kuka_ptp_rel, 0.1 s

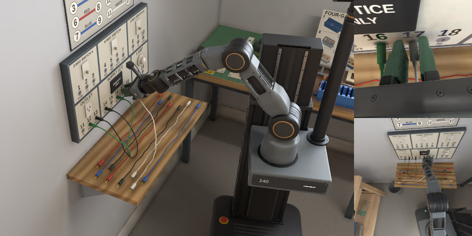R joints 99 34 93 -107 12 -79, -79 -637 174, -33 -78 -54, -94 26 20, 18. Torso joints 466. Base. Camera 1388 -236 1213, -78 -10 -62, -15 99 3

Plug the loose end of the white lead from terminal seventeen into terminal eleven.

PTP_REL {A1 -0.24, A2 -2.46, A3 2.83, A4 -1.79, A5 -0.12, A6 1.70}
GRIP(24.0)
